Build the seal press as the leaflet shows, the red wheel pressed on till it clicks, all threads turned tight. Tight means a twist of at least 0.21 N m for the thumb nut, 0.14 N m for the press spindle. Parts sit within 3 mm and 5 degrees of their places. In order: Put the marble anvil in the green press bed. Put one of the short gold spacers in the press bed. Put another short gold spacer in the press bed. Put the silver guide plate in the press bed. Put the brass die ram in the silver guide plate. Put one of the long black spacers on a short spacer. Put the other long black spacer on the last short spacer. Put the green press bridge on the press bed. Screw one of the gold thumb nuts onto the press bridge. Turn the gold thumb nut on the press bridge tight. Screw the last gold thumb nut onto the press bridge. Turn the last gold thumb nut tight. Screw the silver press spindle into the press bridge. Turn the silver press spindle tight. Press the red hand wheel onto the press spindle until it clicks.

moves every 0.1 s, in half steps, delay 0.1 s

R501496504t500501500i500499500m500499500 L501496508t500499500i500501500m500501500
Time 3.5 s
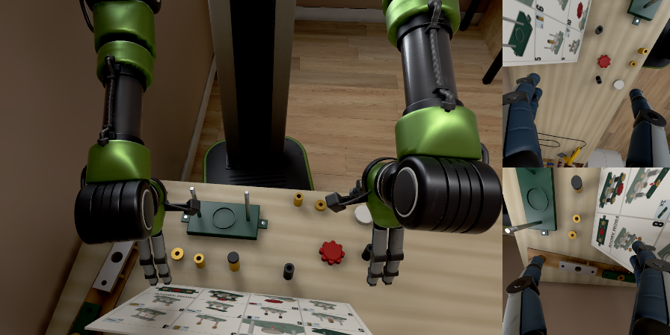C553 R457651321500600500508500400126t500425646i512574647m488574647e452564385 L544632314500600500492500600126t500575645i512426647m488426647e551541377

R501498504498494498500t500509500i500491500m500491500 L508502509496504503500t500491500i500509500m500509500e503518508
R499500504495486495500t500512500i500488500m500488500 L518512509492512503500t500488500i500512500m500512500e510544523
R498506509491476494500t500511500i500489500m500489500 L533528512489522506500t500489500i500511500m500511500e518572541
R494508513488468490500t500510499i500490499m500490499 L546542516485530509500t500489500i500511500m500511500
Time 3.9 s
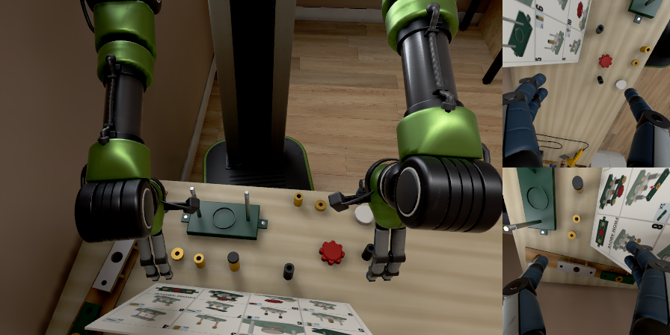C553 R457651321502600499513498401112t500435646i512564647m488564647e452565385 L546634314499600498496502600112t500566646i512436647m488436647e552544378

R494512523486462490500t500511500i500489500m500489500 L555552524484536511500t500489500i500511500m500511500
R491512530488458490500t500511500i500489500m500489500 L558554538483540509500t500489500i500511500m500511500
R491514540490456492500t500512500i500488500m500488500 L559556554485542507500t500489500i500511500m500511500
R491512548493456493500t500511500i500489500m500489500 L559554568487542506500t500489500i500511500m500511500
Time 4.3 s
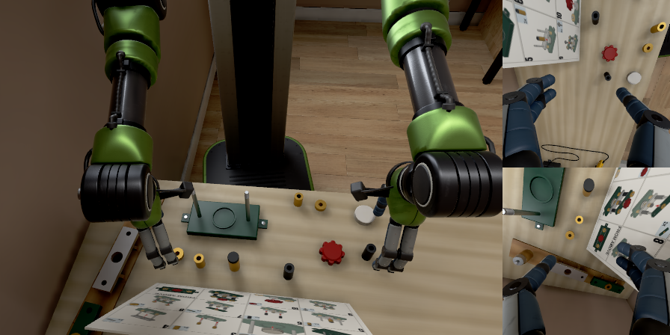C553 R456653324509599493534490407087t500447646i512551647m488551647e451573394 L555643318491599490517512598087t500553646i512448647m488448647e556559389

R490510555493456493500t500511500i500489500m500489500 L559546579489544504500t500489500i500511500m500511500
R488506557493456495500t500511500i500488500m500488500 L557538587491544504500t500497500i500503500m500503500
R486500559495456495500t500501500i500499500m500499500 L556526595492544501500t500486498i500511499m500511499
R484492560495456497500t500510498i500493499m500493499 L555516600494544499500t500498500i500502500m500502500
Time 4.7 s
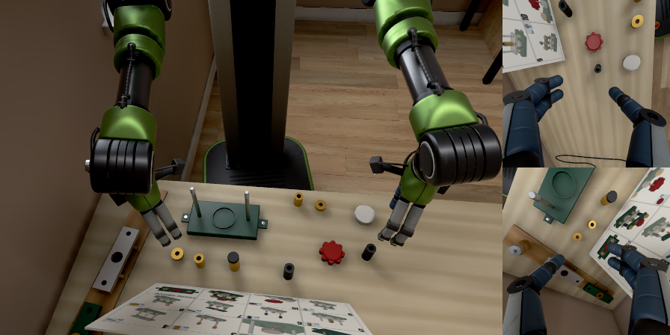C553 R454655333515599492557484419061t500460646i512538647m488538647e450580407 L564651331485598486541519589067t500543646i512458647m488458647e560575406

R482484558496454499500t500504500i500496500m500496500 L557500599493544497500t500486498i500511499m500511499
R481476554494454501500t500505500i500495500m500495500 L555486600495544495500t500503500i500499500m500499500
R480468548494454501500t500508499i500493499m500493499 L557468599495544495500t500503500
R478460547494456503500t500520495i500485497m500485497 L555452600497544492500
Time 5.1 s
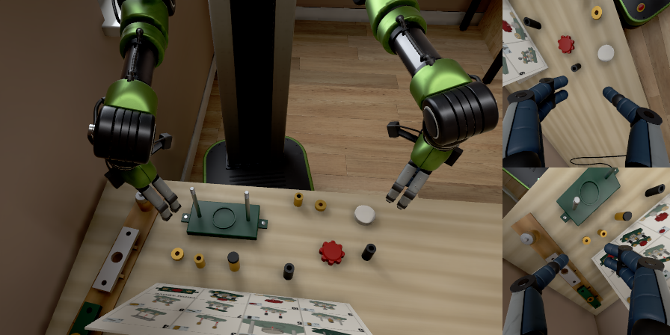C553 R451652342518598493577482438052t500465645i512534647m488534647e449586420 L574650348483598487563521575053t500535645i512465646m488465646e561585426

R475450543495456505500t500499500i500499500m500499500 L555440600498542490500
R473440540495456507500i500504501m500504501 L552432598497540486500
R472432538496456509500 L549426599499536486500
R471426540496456511500t500495501 L545422600501532486500
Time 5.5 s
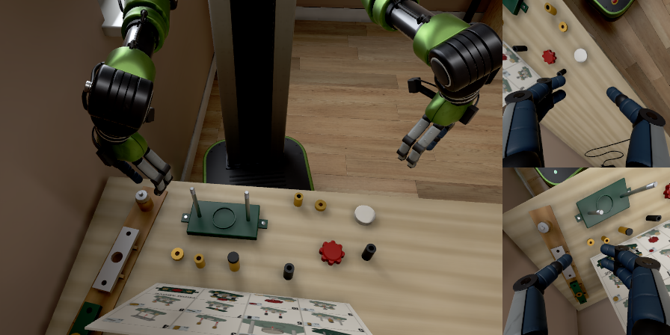C553 R447643349517598495591482462045t500468645i512530646m488530646e448589431 L583640366486598489581518556060t500539645i512462646m488462646e560590444

R467422545496456513500 L539422603505530485500
R464418549499456514500 L536424605507528484500
R460416558501458516500 L532426606509526484500
R457416567503458518500 L528430607510522486500
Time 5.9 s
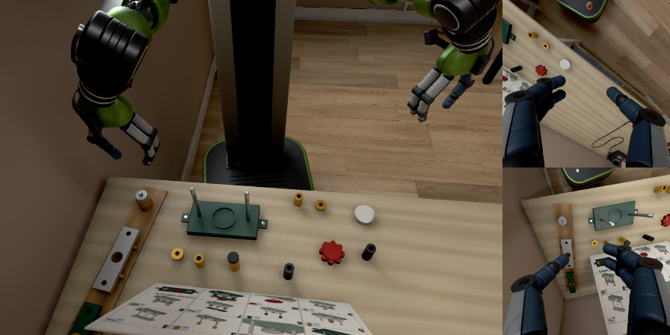C553 R441630357511599496599489487050t500466645i512533647m488533647e447591440 L590627383493599493591510541060t500539645i512462646m488462646e557591459

R461426566503464518500 L522438596510518488500
R470442556505472515500 L516452576508514490500
R481462538504482511500 L509468549
R489480520 L505486526504504497500
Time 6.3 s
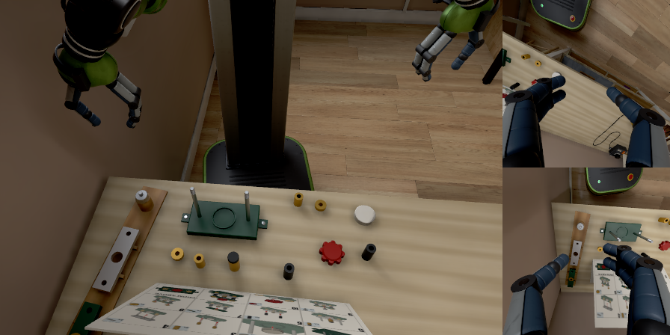C553 R434618367501600499600499507050t500466645i512533647m488533647e447591449 L594617399499600498595501531060t500539645i512462646m488462646e553591471

hold
L500500502
hold
R500500502
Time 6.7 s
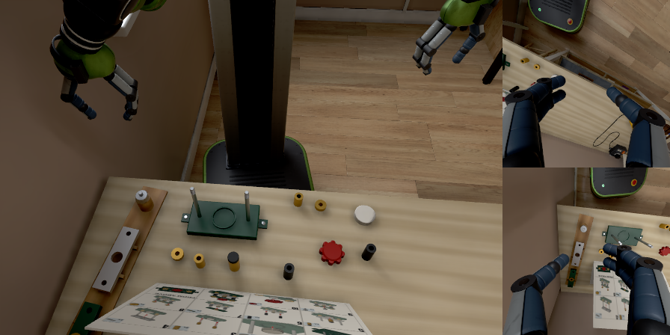C553 R433616368500600500600500510050t500466645i512533647m488533647e447591451 L594616401500600500595501531060t500539645i512462646m488462646e552590472

hold
hold
R501500504 L499498504
hold
hold
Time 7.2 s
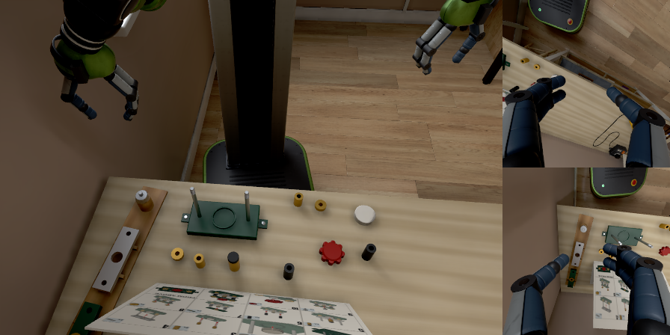C553 R433616369500600500600500510050t500466645i512533647m488533647e447591451 L594616401500600500595501531060t500539645i512462646m488462646e552590472

hold
B501501498
B510504487
B524509470
R502500498 B537514454
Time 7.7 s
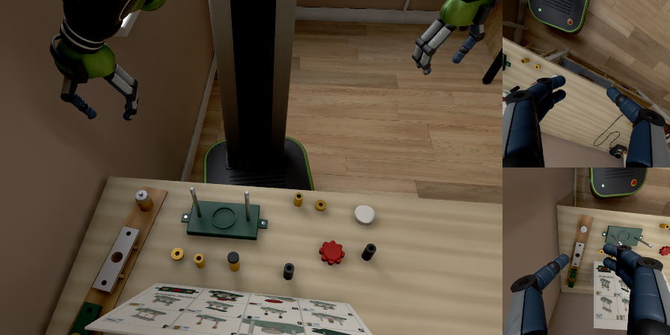C553 R432616369500600500600500508050t500466645i512533647m488533647e447591450 L593615399500600499596501529060t500539645i512462646m488462646e553590471

B543516446
B541515450
B530511463
B513505483
